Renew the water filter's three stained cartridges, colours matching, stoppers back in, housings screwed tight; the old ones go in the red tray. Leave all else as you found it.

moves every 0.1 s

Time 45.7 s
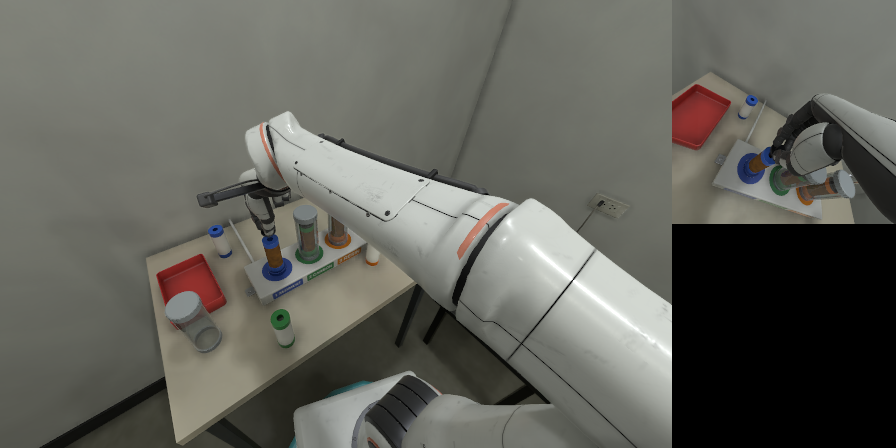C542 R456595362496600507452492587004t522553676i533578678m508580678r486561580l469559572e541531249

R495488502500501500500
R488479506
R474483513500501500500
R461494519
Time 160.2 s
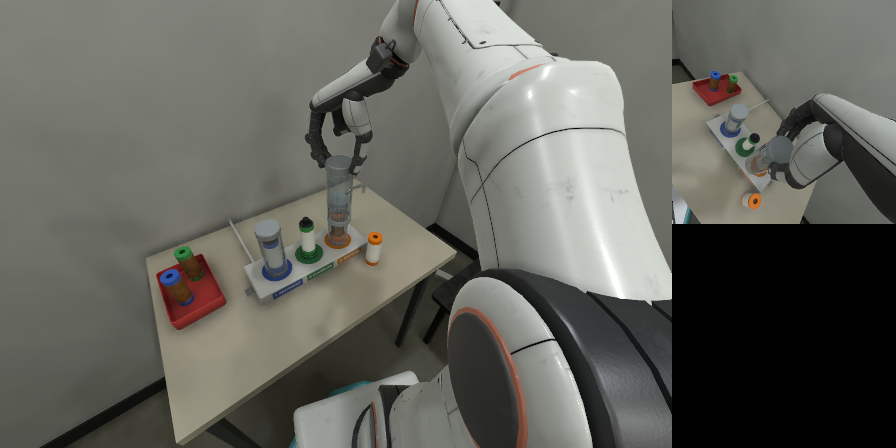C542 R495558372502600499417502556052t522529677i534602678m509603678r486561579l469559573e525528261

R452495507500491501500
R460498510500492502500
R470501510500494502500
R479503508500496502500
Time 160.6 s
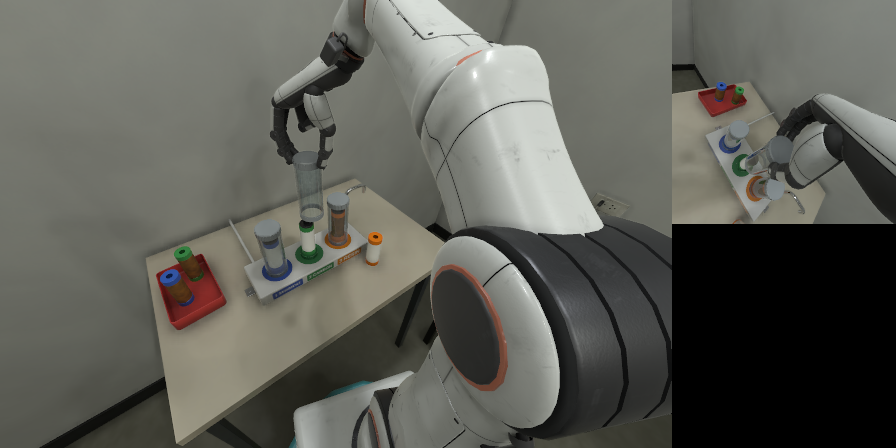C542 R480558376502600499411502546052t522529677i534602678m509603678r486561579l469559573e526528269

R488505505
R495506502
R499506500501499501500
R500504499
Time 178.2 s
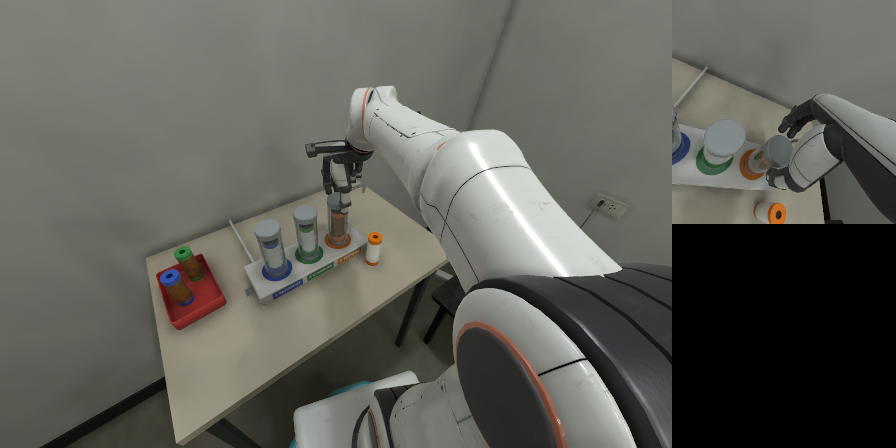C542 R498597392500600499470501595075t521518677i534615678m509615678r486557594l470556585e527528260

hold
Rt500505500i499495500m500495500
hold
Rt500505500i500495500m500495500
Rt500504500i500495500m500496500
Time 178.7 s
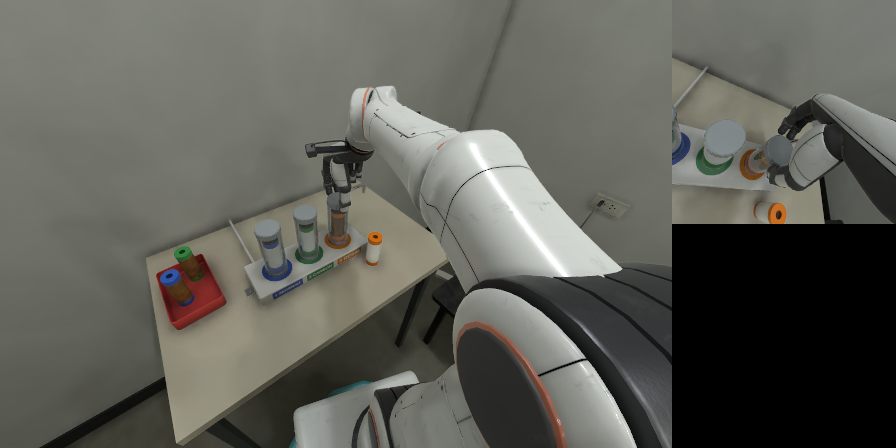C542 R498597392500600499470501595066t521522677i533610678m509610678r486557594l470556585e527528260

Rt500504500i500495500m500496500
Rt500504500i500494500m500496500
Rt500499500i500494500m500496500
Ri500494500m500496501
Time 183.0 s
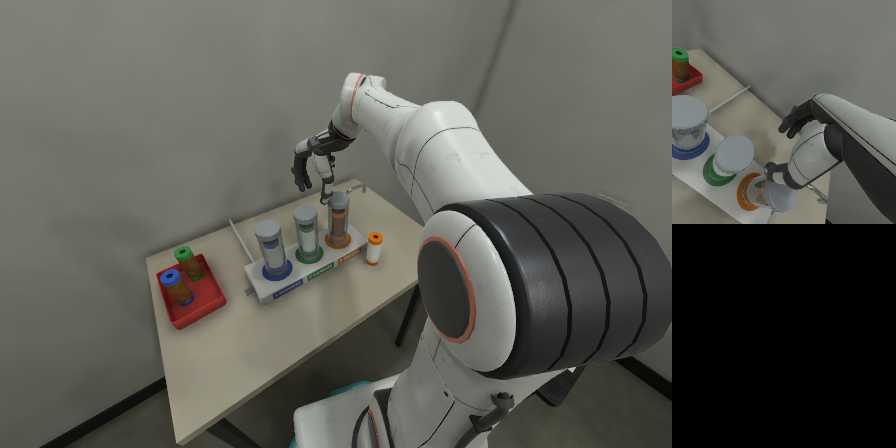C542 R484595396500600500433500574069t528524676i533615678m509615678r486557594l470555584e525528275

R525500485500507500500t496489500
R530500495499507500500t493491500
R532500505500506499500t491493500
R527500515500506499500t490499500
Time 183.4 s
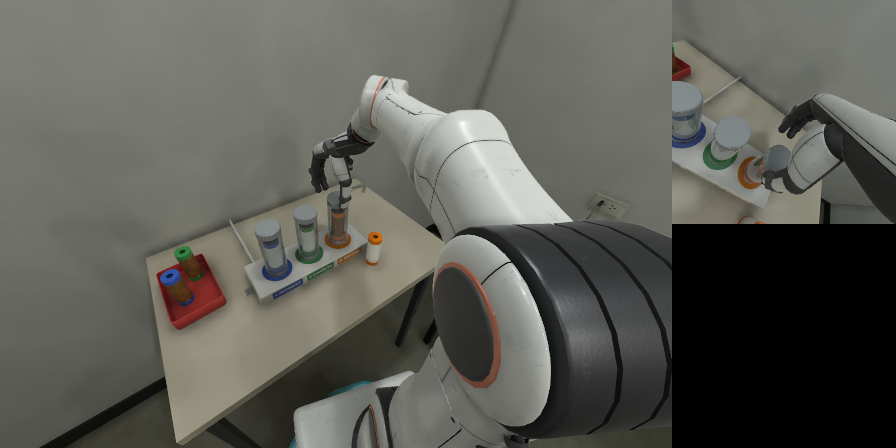C542 R494595394500600500440500580082t527511676i533615678m509615678r486557594l470555584e526528269

R521500522500507499500t491504500
R512500526500507499500t494507500
R503500528500507500500t497509500
R493499525500507500500t501510500
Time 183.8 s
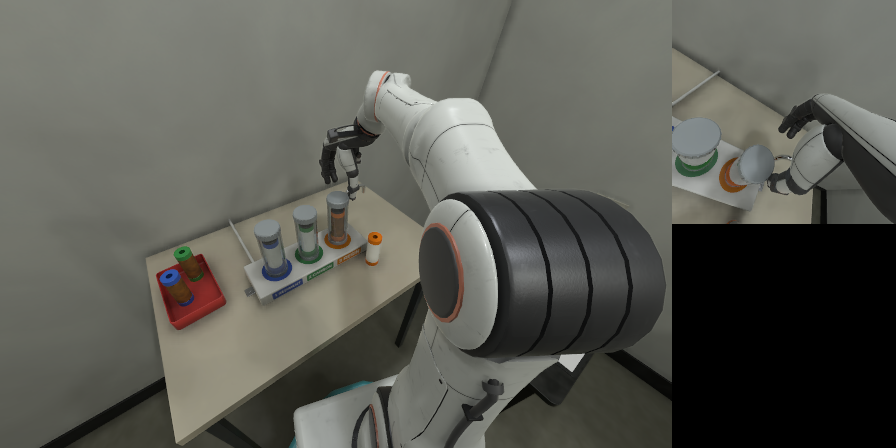C542 R499595406500600499450501587081t515513676i533615678m509615678r486557594l470555584e525528277

R484499520501507500500t504510500
R478499511501507500500t506509501
R476499502501508500500t508506501
R477499492501508500500t510501501
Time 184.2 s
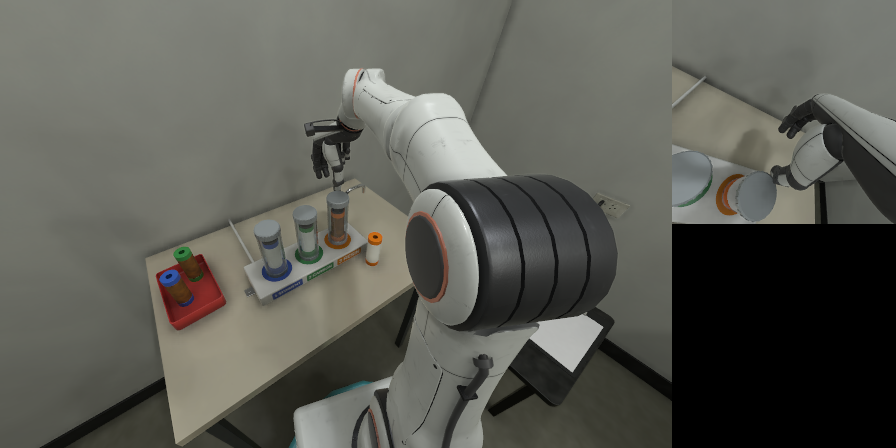C542 R490594410500600499459501591067t517527676i533615678m509615678r486557594l470555584e524529281

R481500483501508500500t510496501
R489500485t507493501
R496500491500502500500t504490500
Rt501489500
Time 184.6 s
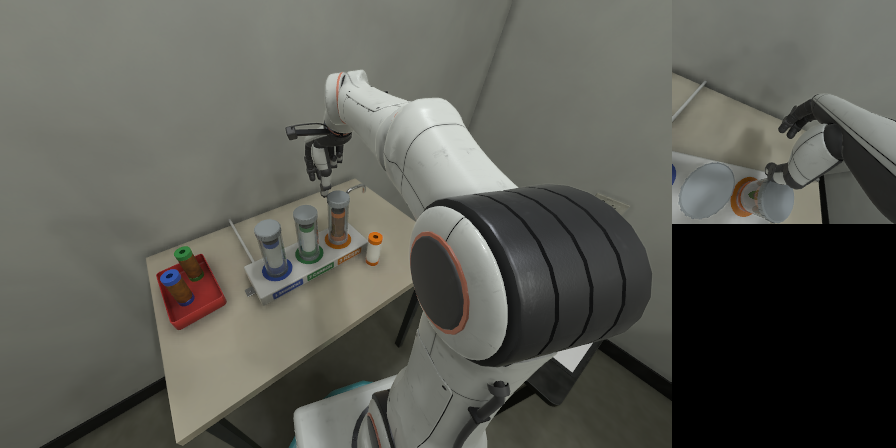C542 R486594406500600499465501594069t527525677i533615678m509615678r486557594l470555584e524528277

Rt498489500
Rt496489500
Rt494489500
R502500498500500500500t493489500
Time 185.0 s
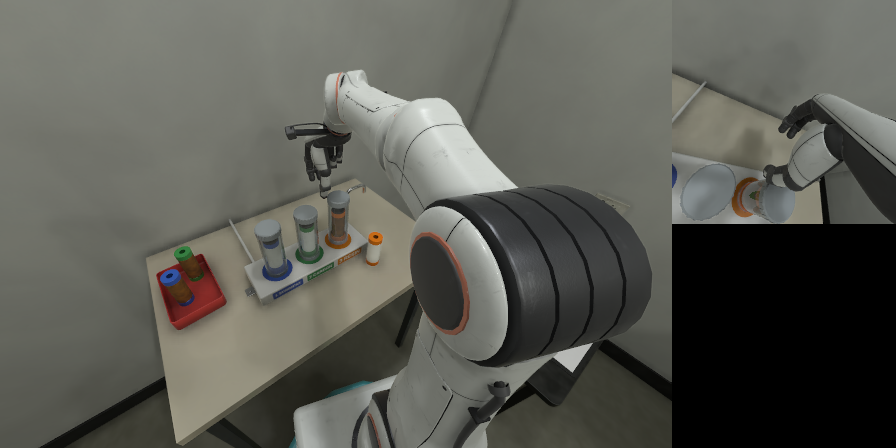C542 R486594406500600499465501594072t528521676i533615678m509615678r486557594l470555584e524528277

R503500495500501500500t492490500
R504500485500503500500t491490500
R508499477500505500500t489490500
R515499476500505499500t489491499
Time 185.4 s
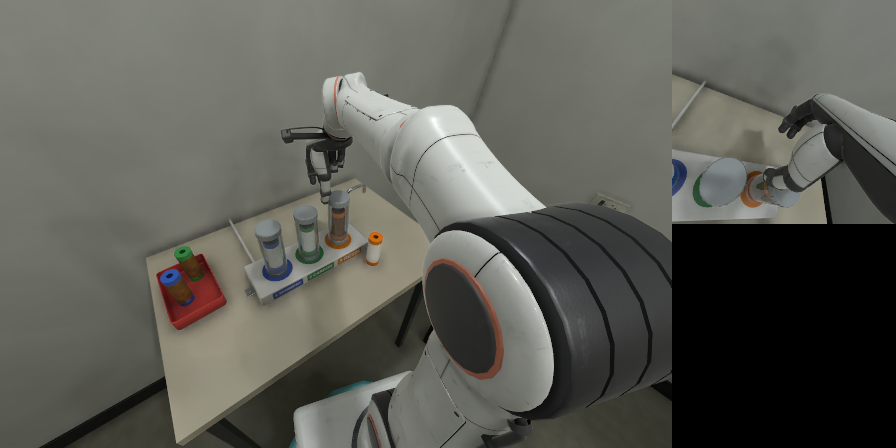C542 R487594400499600499472500596079t525514677i533615678m509615678r486557594l470555584e525528271

R522499481500505499500t489494499
R527499489500506500500t489499499
R529499497500506500500t492503500
R529499505499506499500t495506500
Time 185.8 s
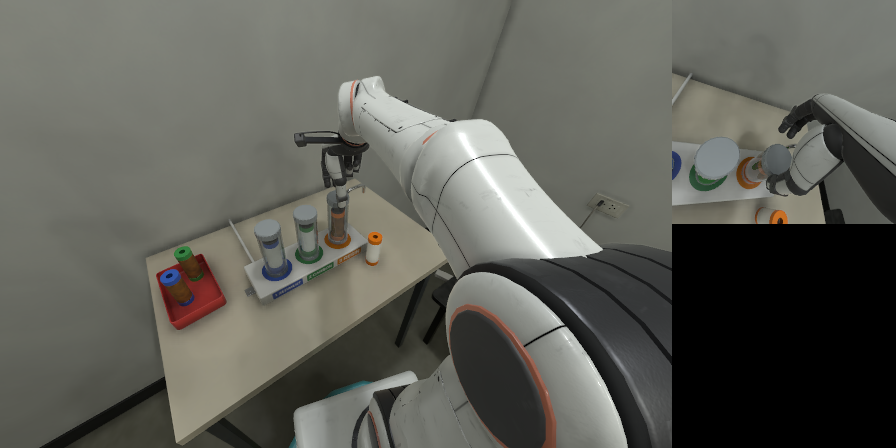C542 R497594396499600500481500598085t515509676i533615678m509615678r486557594l470555584e526528263

R525499506499505499500t499508500
R520499499t502509500
R511498491t504507500
R499498488t506503500
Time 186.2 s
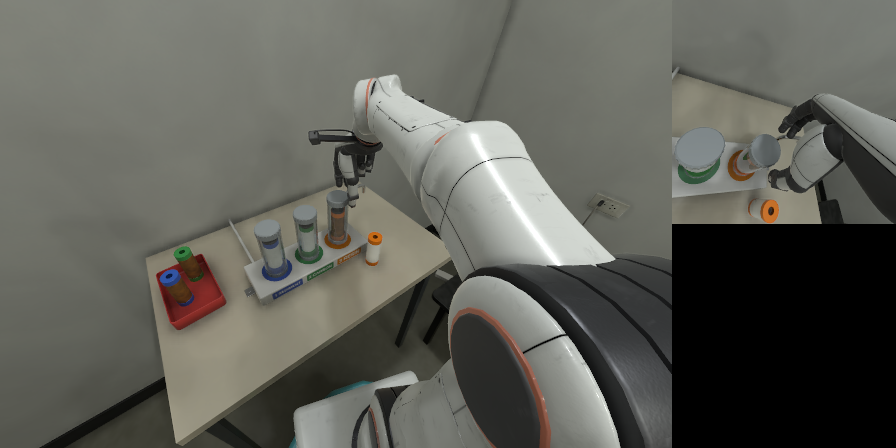C542 R504593395499600499484500599075t517518676i533615678m509615678r486557594l470555584e526528262

R489500488
R484504490
R486506493500504500500
R492503497500515500500
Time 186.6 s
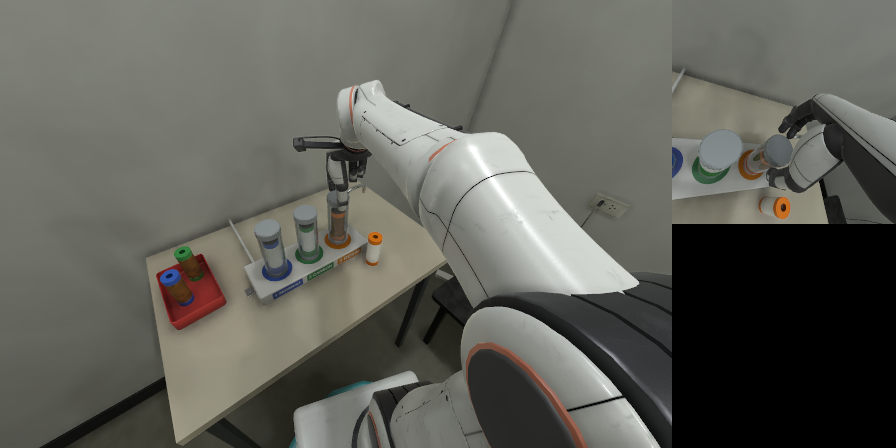C542 R498595392500600500490500599075t521519676i533615678m509615678r486557594l470555584e527528259

R497500499499524500500
R499500500499528500500
R500500500500532499500
R501499500500532499500
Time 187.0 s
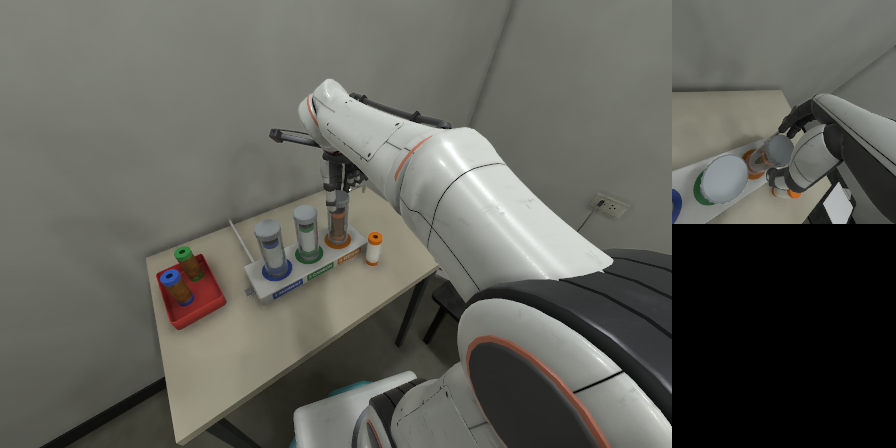C542 R498595392499600500534500594075t521519676i533615678m509615678r486557594l470555584e528528261

R501499501500521499500
R501500501500507499500
hold
hold
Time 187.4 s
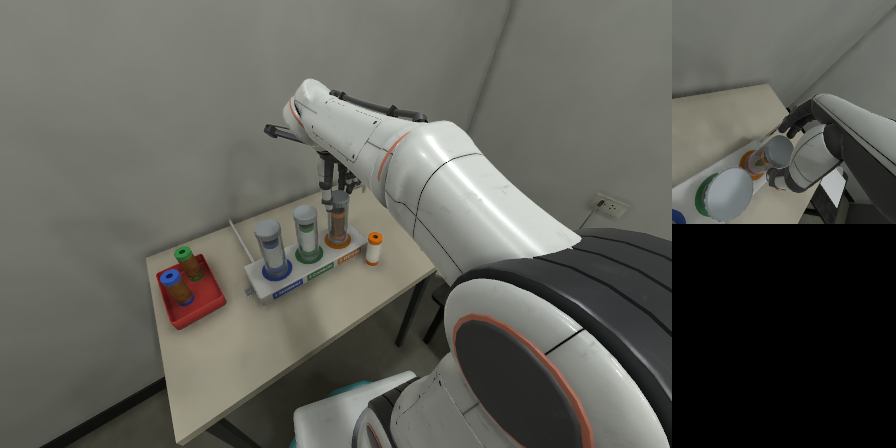C542 R498595392500600500545500589075t521519676i533615678m509615678r486557594l470555584e527528265

R500499499499515500500
R500499499499531500500
R499500500500536500500
R500501500500536500500
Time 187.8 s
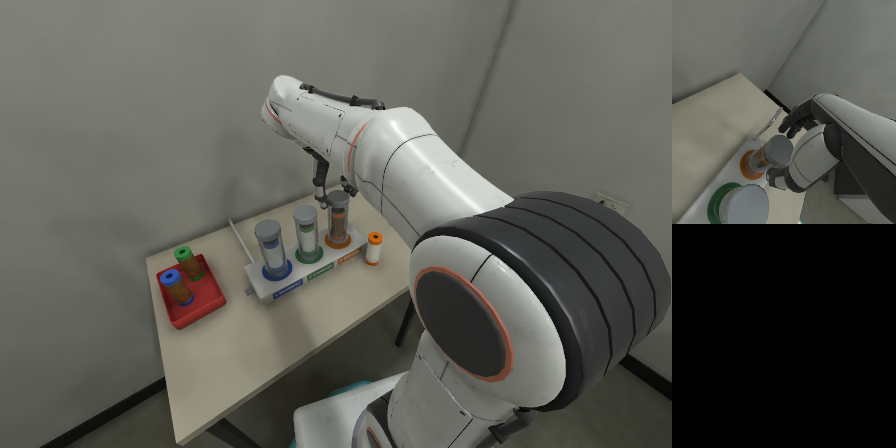C542 R498595392499600501578500562075t521519676i533615678m509615678r486557594l470555584e524528273

R500501500499536499500
R500500500499534499500
R500500500499521500500
R501500500499508500500
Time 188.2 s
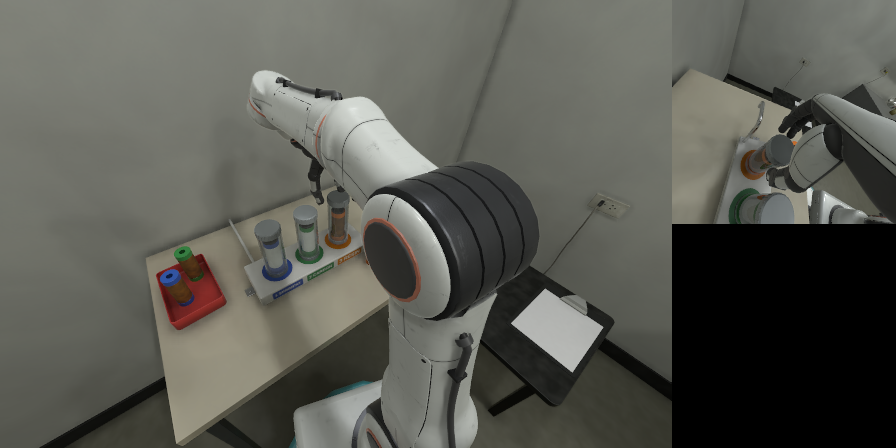C542 R498595392499600501596500528075t521519676i533615678m509615678r486557594l470555584e517530286

R501500499
hold
Rt501503501i500497500m500497500
Rt501505501i500495500m500494500
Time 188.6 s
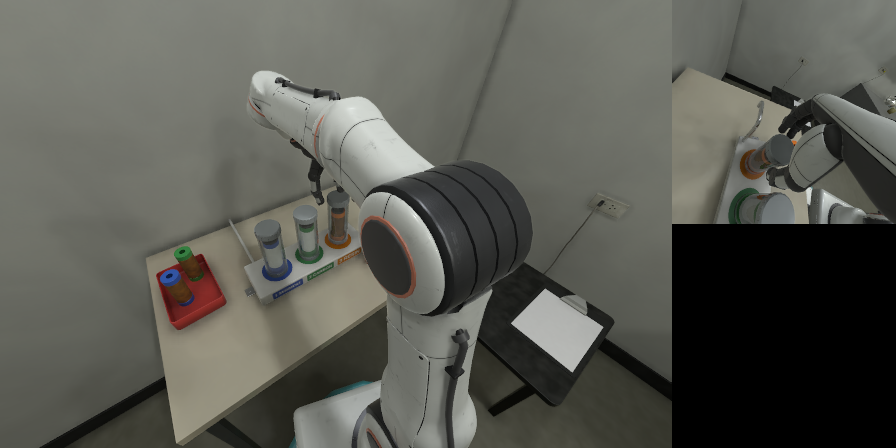C542 R498595392500600500596500527073t521519676i533614678m509614678r486557594l470555584e516530287

Rt500505500
Rt500504500i500495500m500494500
Rt500504500i500494500m500494500
Rt500504500i500494500m500494500
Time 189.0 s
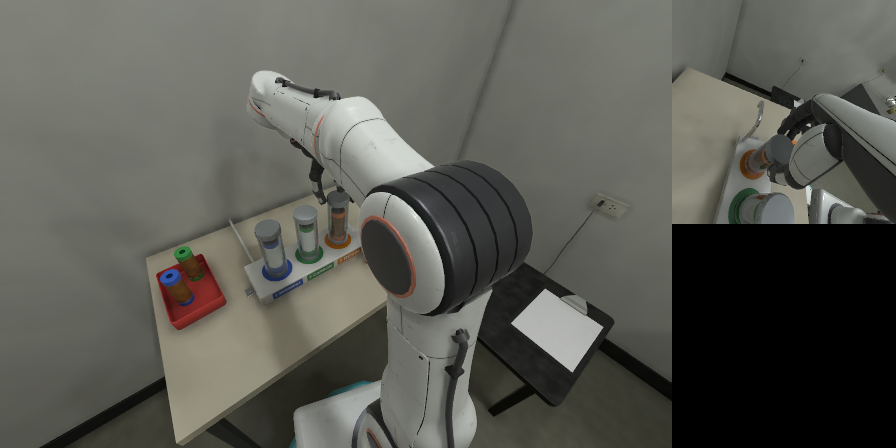C542 R498595392500600500596500527059t521526677i533606678m509606679r486557594l470555584e516530287

Rt500504500i500494500m500500499
Rt500505499i500499499
Rt500506499i500495499m500495499r500500499
Rt501520496i499488498m500486497r500501497l500501497
Rt503533491i498480496m500480494r500500496l501500496
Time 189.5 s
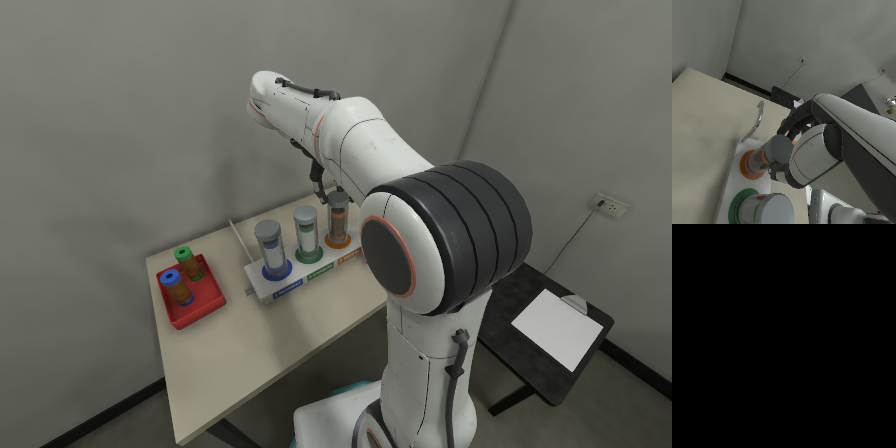C542 R498595392500600500596500527054t522529676i534604678m509605678r486557593l470556583e516530287

Rt503538489i498479495m499479493r500500496l501501496
R500499499500498500500t503539489i498479495m499479494r500500496l501501496
R501499499500489500500r500500496
R501499500500478500500r500501496l500501497
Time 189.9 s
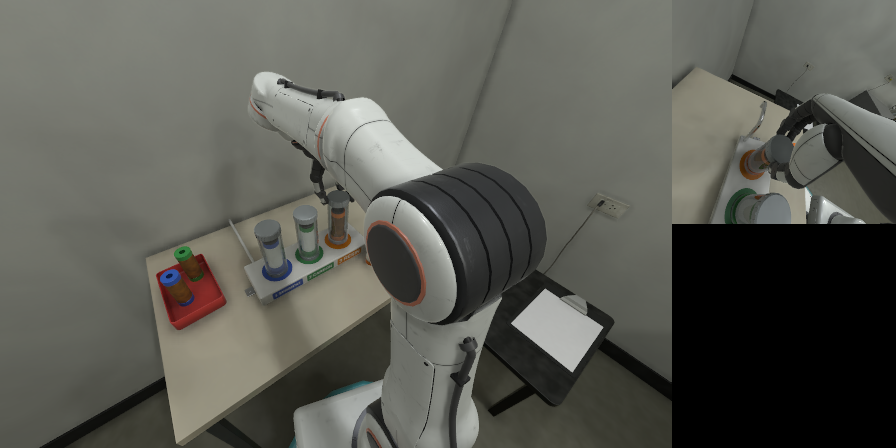C542 R498595392500600500594500533052t522530676i534603678m508604678r486557587l470557578e517530285

R501498499500468501500r500501496l500501497
R501498499500463501500
R501498499501461501500r499501496l500501497
R501498499501460501500
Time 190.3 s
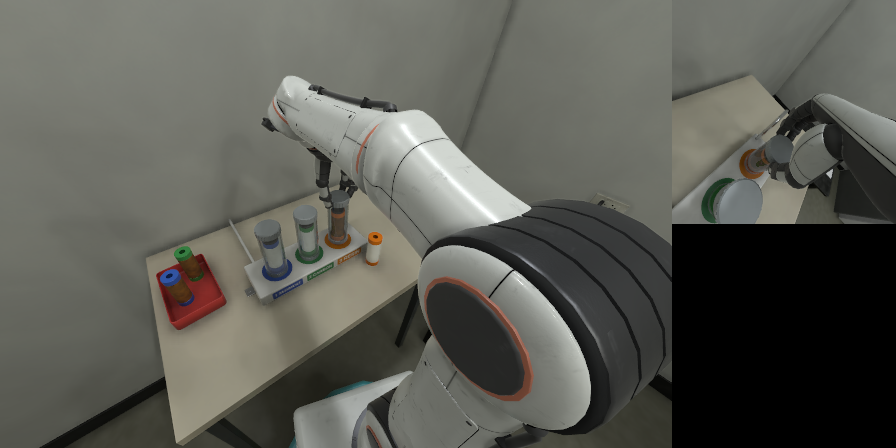C542 R498595392500600499558501581052t521530677i534602678m508604678r486558582l469558574e525528271

R501498499501462501500
R501498500501462501500r500502498l500501499
R501498500501466501500
R501498500501470501500
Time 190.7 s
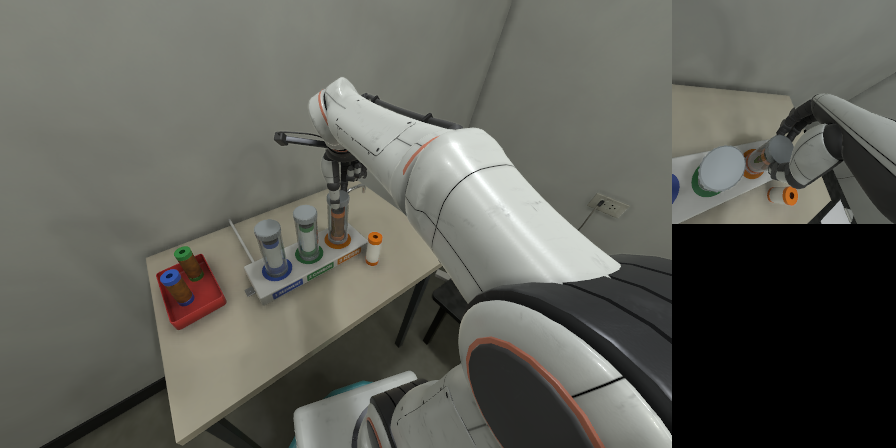C542 R498595392501600499508501600052t521529677i534602678m508603678r486560580l469560573e528528261

R501498500501472501500
R501498500500473502500
R501498500500473502500
R501498501501473501500
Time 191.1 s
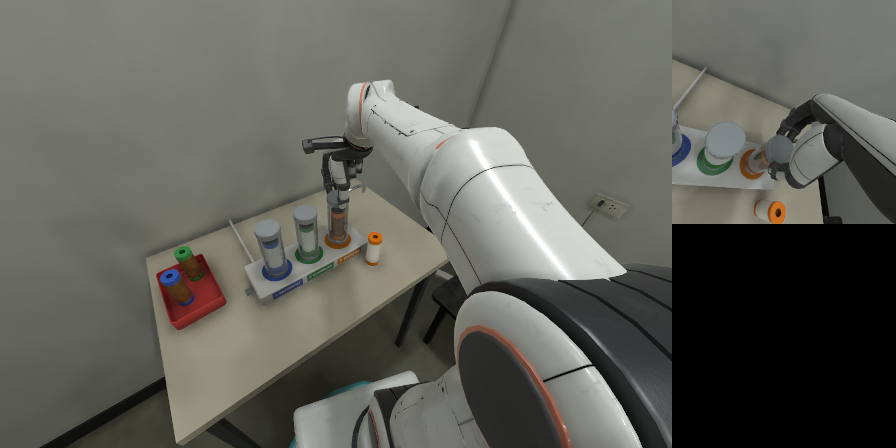C542 R498595392501600499467501594052t522529677i534602678m508603678r486560580l469560573e527528260

R501498501501473501500
R500498501500472501500
R500498501499470501500
R500498501499468501500
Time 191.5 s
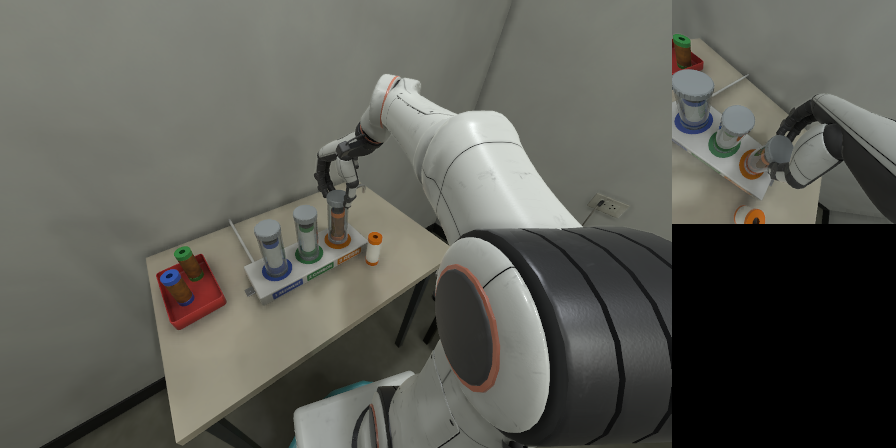C542 R498595392501600499430501571052t522529677i534602678m508603678r486560580l469560573e525528268

R500498501500466501500
R500498501500464501500
R500499500499461501500
R501499500498460501500
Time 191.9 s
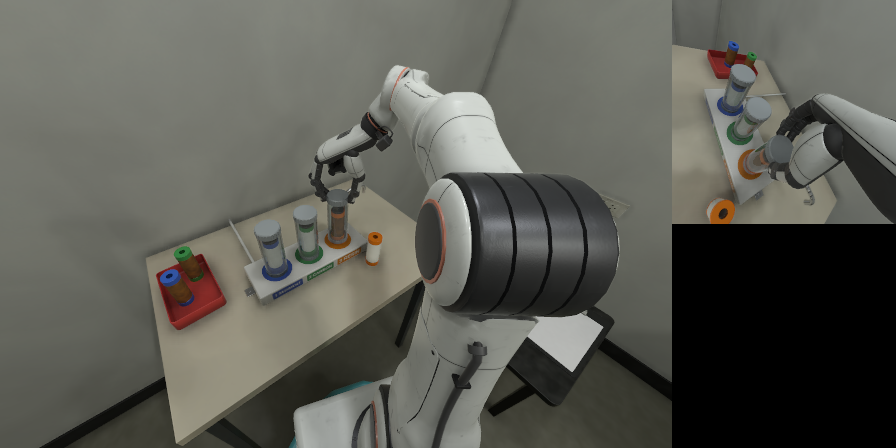C542 R498595392502600501403501523052t522529677i534602678m509603678r486560580l469560573e526529283

R500499500498461501500
R500499500498461501500
R500499499498464500500
R500499499498473500500
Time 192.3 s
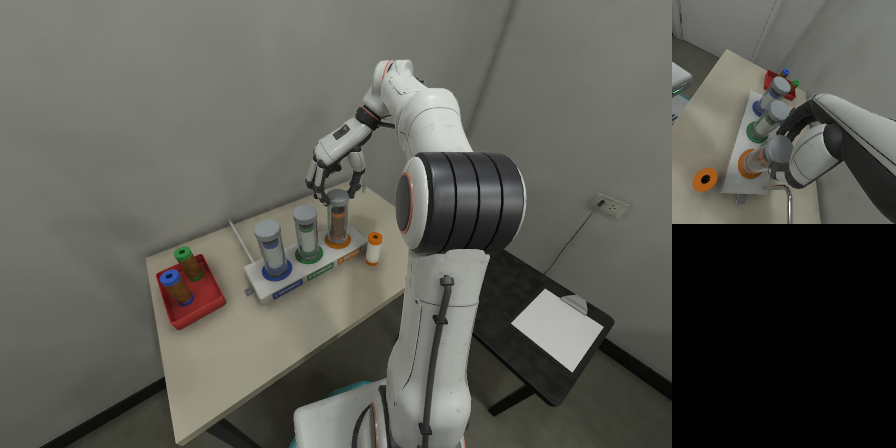C542 R498594392501600502405501468052t522529677i534602678m509603678r486560580l469560573e526534302

R500498499498484500500
R500496499498492500500
R500495499
R500496499
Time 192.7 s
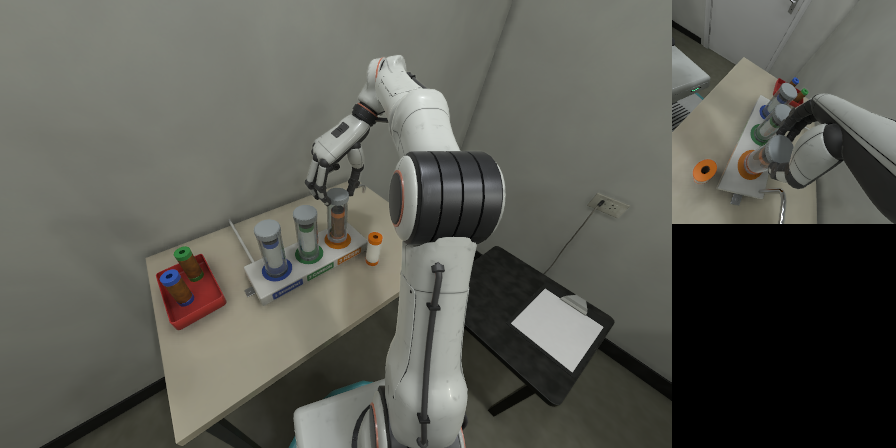C542 R498593392500600500409501458052t522529677i534602678m509603678r486560580l469560573e526537308

hold
hold
hold
R501494499
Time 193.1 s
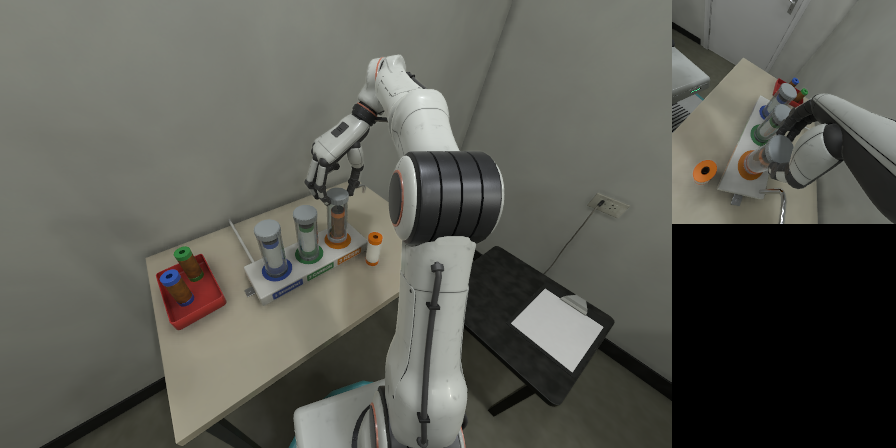C542 R498593392501600500409500458052t522529677i534602678m509603678r486560580l469560573e526537308

R502488499
R502478498500501500500
R501470498500503500500
R501459499500506500500
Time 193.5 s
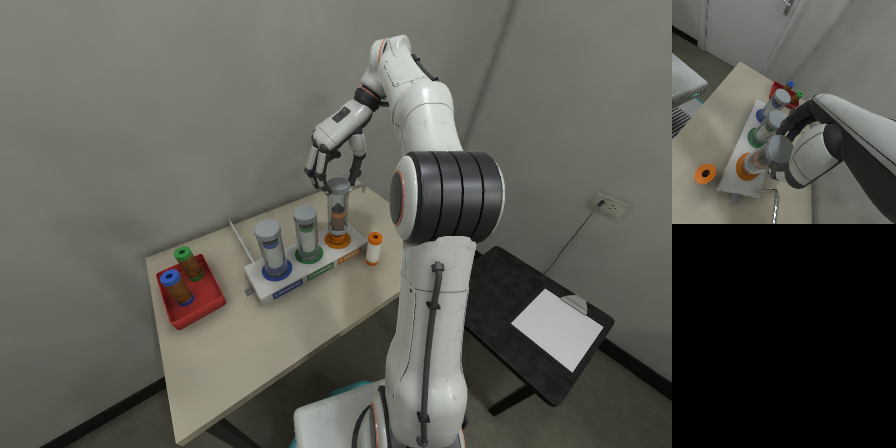C542 R498583392500600500408500461052t522529677i534602678m509603678r486560580l469560573e526537308

R500452500500508500500
R500448499500508500500
R502449498500508500500
R515459495500509500500
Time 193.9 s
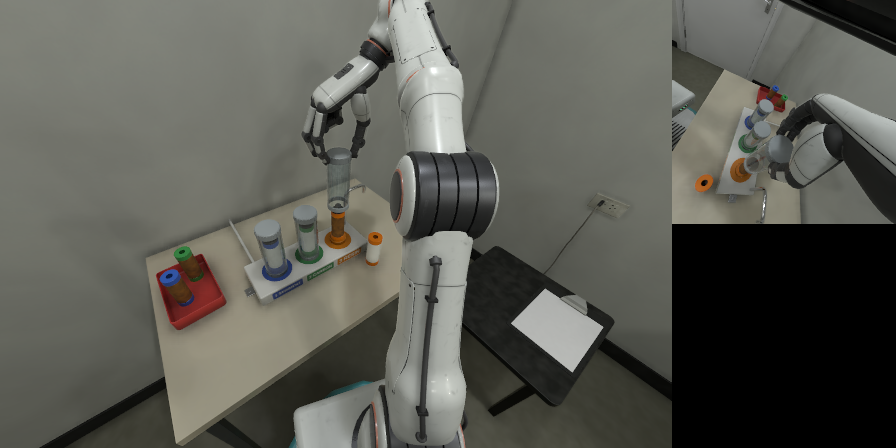C542 R499561391500600500404500473052t522529677i534602678m509603678r486560580l469560573e527538311

R529470492500509500500
R541489492500509500500
R546506496500509500500
R548519503499508499500
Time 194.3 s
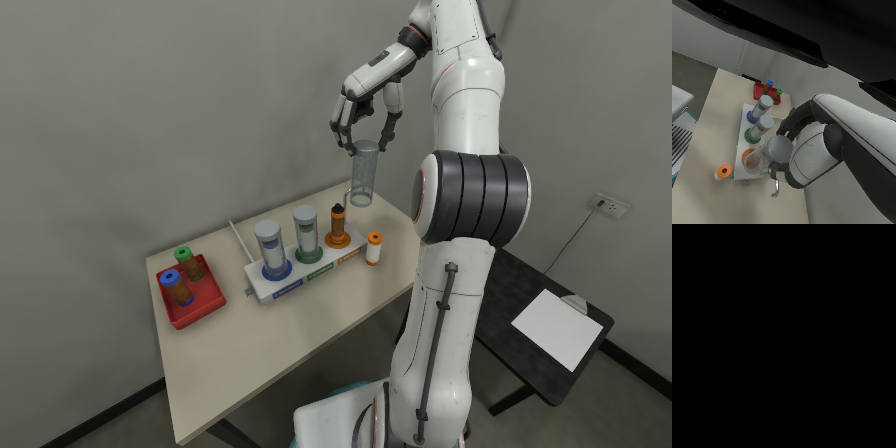C542 R517559390500600500401500486052t522529677i534602678m509603678r486560580l469560573e532536307

R545523509499508499500
R541527514500508499500
R536528518500509499500
R532531522500509499500
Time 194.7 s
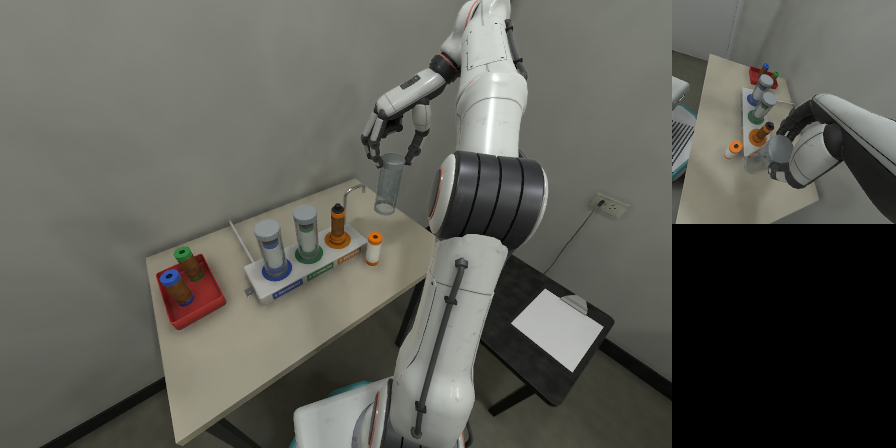C542 R532569395500600499400500498052t522529677i534602678m509603678r486560580l469560573e538538308

R527534524501508499500
R522539523501508499500
R516542520501508499500
R510543514501508499500
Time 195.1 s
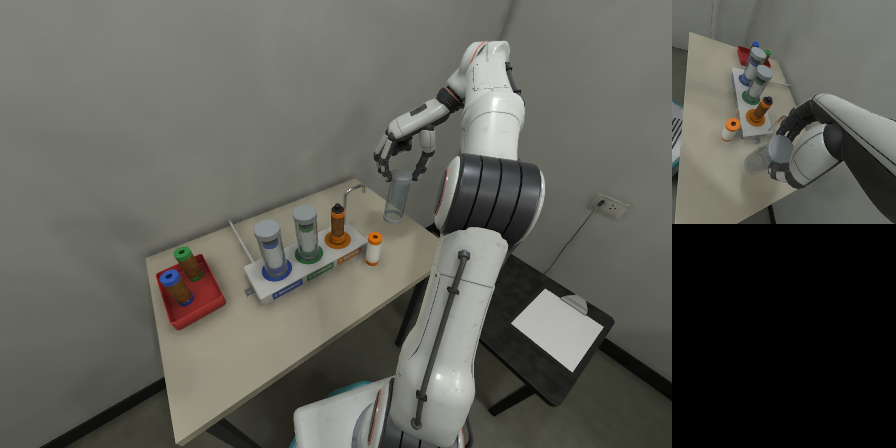C542 R543589406500600498401500512052t522529677i534602678m509603678r486560580l469560573e542541313

R504540507502507500500
R501533502502506500500
R499524500502505499500
R498517499
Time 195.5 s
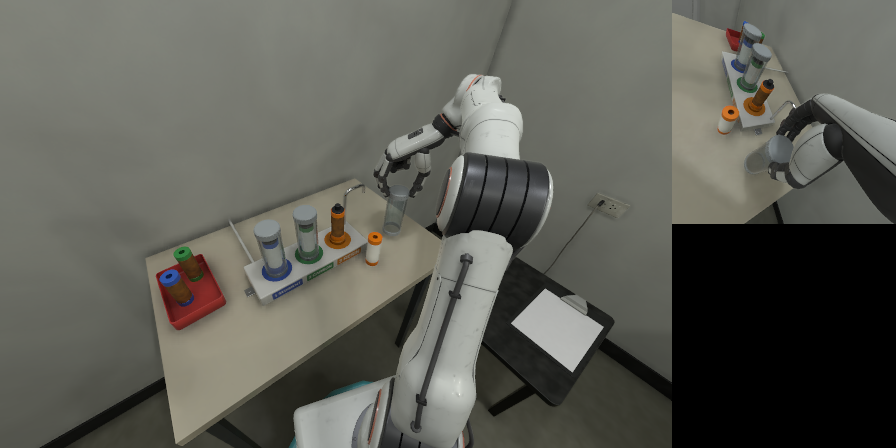C542 R544602408500600499402501520052t522529677i534602678m509603678r486560580l469560573e541540310

R498511499501502500500
R499507499
R500505499
R500503499
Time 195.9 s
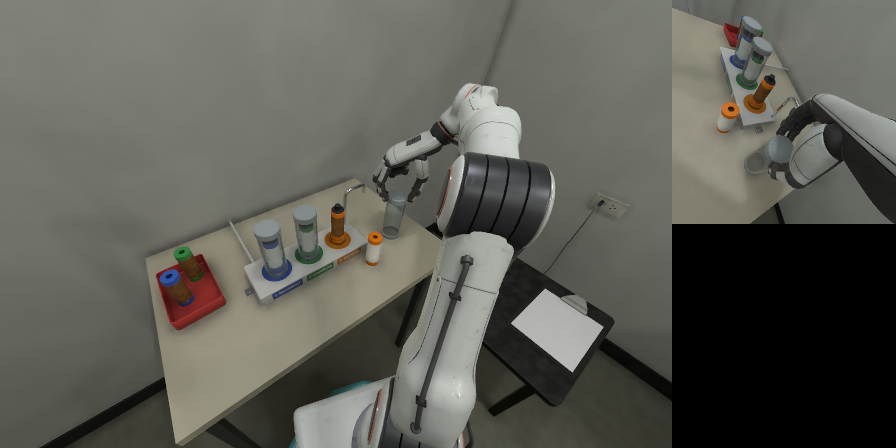C542 R543606408500600499402500522052t522529677i534602678m509603678r486560580l469560573e541539310

R500502499
R500502499
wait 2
R500500499t501521496i498490498m500490497
R500499499t501500500i500499500m500499500
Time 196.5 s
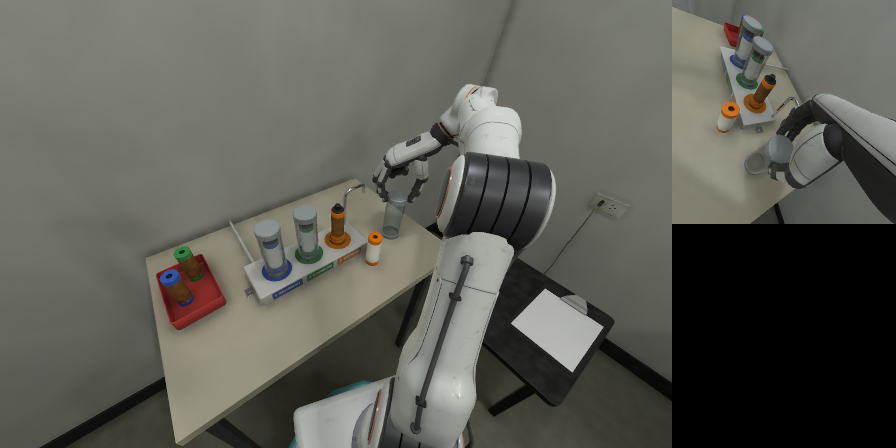C542 R543606408500600500402500522053t522529677i534602678m509604678r486560580l469560573e541539309

Rt500499500i500501500m500501500
R500499499t500499500i500502500m500501500
Rt500499500i500502500m500502500
Rt500498500i500502500m500502500
Rt499492500i500507500m500508500r500500504l501497503
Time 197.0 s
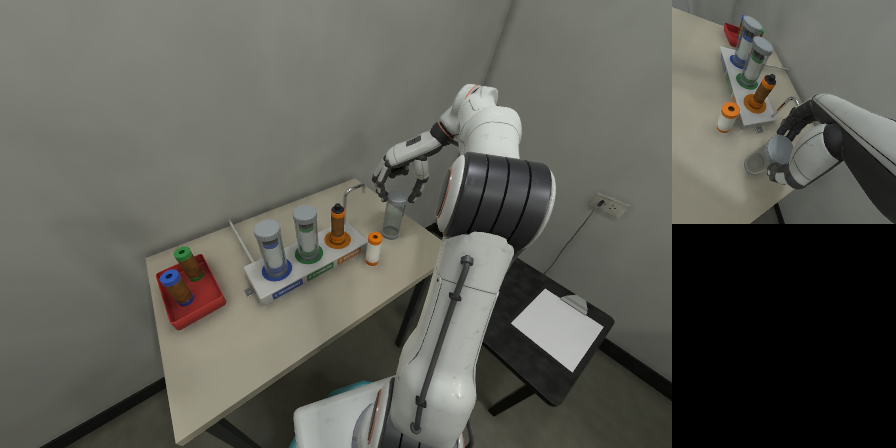C542 R543606408500600499402500522059t522526677i534605678m509606678r486560580l469560573e541539309

Ri500509500m500508500r500498505l500498504
Rt500496500i500506500m500505500r500496506l501497508
Rr500498508l500499505
Ri499500500
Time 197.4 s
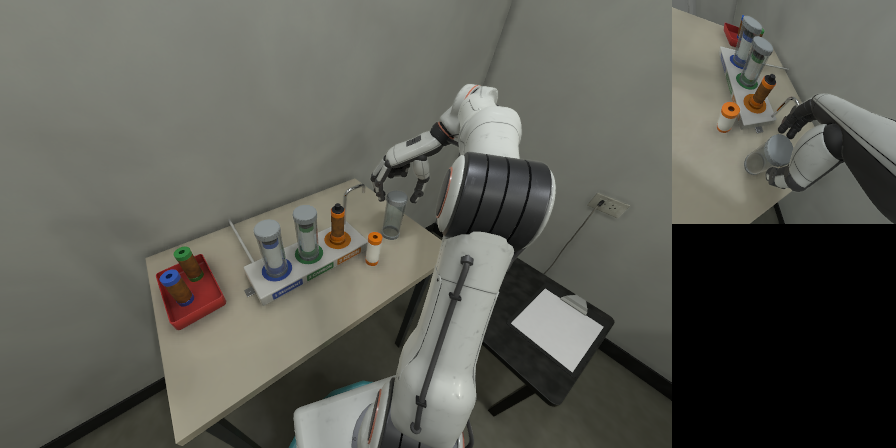C542 R543606408500600499402500522073t522519677i534613678m509614678r486556588l469556580e541539309

Rr500501505l501500502
Rr500500503l501499504
hold
R500498499r500500501
